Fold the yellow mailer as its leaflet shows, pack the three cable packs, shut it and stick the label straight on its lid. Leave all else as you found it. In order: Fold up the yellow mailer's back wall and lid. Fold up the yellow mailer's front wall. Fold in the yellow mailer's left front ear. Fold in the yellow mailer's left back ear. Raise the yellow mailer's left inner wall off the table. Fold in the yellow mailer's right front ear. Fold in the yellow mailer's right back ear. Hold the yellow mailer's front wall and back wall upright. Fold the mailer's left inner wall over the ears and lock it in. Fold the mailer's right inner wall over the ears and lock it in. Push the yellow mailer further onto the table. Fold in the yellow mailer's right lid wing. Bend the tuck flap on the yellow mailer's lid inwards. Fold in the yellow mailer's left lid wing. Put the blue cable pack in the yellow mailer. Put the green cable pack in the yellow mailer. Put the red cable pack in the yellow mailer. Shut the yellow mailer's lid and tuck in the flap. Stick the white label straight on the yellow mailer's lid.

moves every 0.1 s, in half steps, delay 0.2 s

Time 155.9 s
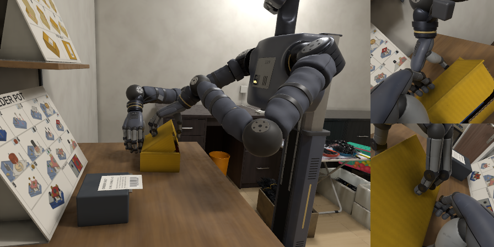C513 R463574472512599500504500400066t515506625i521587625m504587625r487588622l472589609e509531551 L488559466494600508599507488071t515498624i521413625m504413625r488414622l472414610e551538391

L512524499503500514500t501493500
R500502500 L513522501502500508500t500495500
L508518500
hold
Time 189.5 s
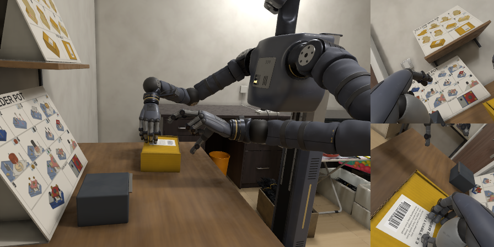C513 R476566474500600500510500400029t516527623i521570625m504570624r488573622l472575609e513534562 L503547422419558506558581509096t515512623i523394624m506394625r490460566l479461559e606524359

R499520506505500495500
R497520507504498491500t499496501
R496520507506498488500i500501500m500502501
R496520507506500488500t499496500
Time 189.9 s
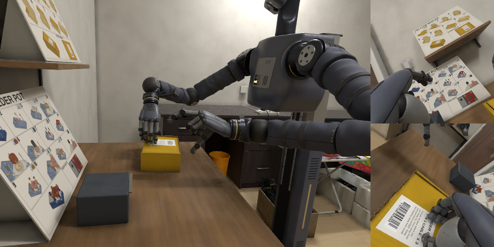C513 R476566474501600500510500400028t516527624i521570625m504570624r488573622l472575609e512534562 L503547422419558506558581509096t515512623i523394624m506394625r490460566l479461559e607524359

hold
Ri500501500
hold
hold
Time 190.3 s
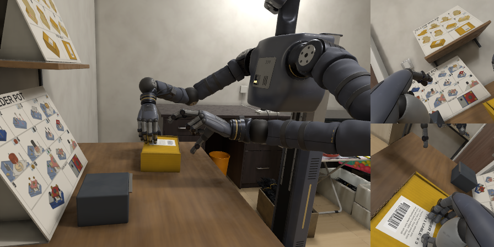C513 R476566474507600501510500401029t516526623i521570625m504570623r488573622l472575609e511533560 L503547422419558506558581509096t515512623i523394624m506394625r490460566l479461559e607524359

R498504509t499493501i500504501m500505502r500503501l500503500
R498486509t499481503i500515503m500515503r500514502l499514499
R501460512t500470501i500526501m500529502r500523501l499524495
R505440519500502500500t501470498i500527498r500524500l500524493
R510444545499506502500t501480497i500518497m500521499r500518498l501516494
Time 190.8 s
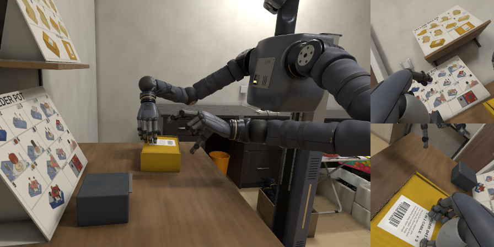C513 R475564475508600502510501401051t514514626i521580628m504580626r487582623l472584609e511533560 L502547422419558506559581508096t515512623i523394624m506394625r490460566l479461559e607524359

R513460573497508505500i500511497r500512498e520486577
R514470587497508505500l500502499
R514474589497506503500
R514478587499504502500
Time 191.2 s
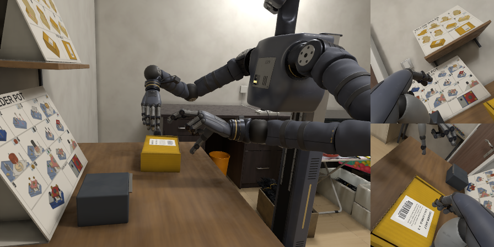C513 R477553487505600500506500400096t515488623i521604624m504606626r487605622l472604603e512529570 L503547422419558506559581509096t515512623i523394624m506394625r490460566l479461559e606524359

R512480588
R512482588
R512484589
R511484590
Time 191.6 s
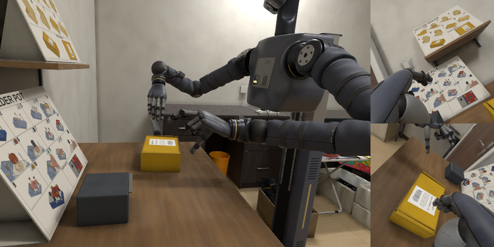C513 R480548507503600499503499400096t515488623i521606624m504606626r487606621l472604602e520526588 L503547422419558506559581509096t515512623i523394624m506394625r490460566l479461559e607524359

R511486582
R507492550
hold
hold
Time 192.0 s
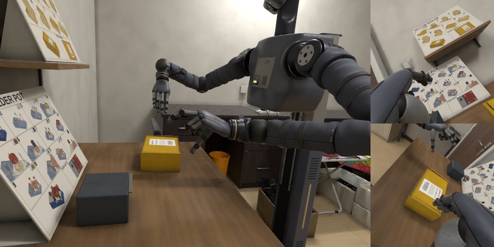C513 R482545525503600499503499400096t515488623i521606624m504606626r487606621l472604602e530520601 L503547422419558506559581508096t515512623i523394624m506394625r490460566l479461559e607524359

hold
hold
hold
hold
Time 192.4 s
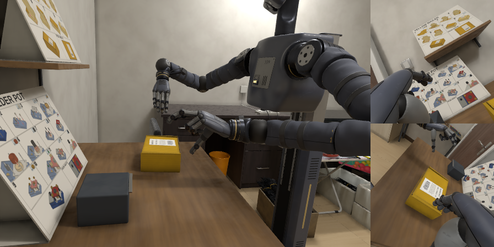C513 R482545525503600499503499400096t515488623i521606624m504606626r487606621l472604602e531519603 L503547422419558506559581509096t515512623i523394624m506394625r490460566l479461559e607524359

hold
hold
hold
hold
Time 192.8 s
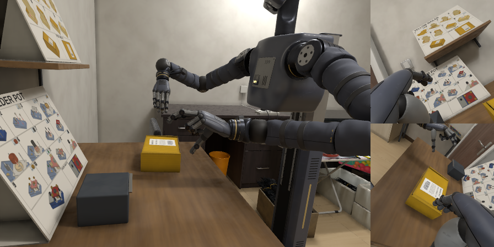C513 R482545525503600499503499400096t515488623i521606624m504606626r487606621l472604602e531519603 L503547422419558506559581509096t515512623i523394624m506394625r490460566l479461559e607524359

hold
hold
hold
hold
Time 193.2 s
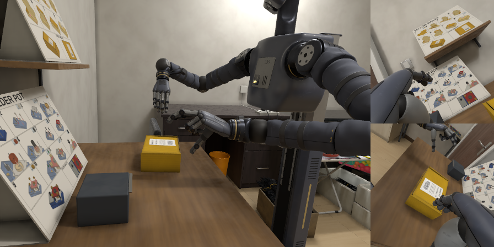C513 R482545526503600499503499400096t515488623i521606624m504606626r487606621l472604602e531519603 L503547422419558506559581508096t515512623i523394624m506394625r490460566l479461559e607524359

hold
hold
hold
hold
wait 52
done
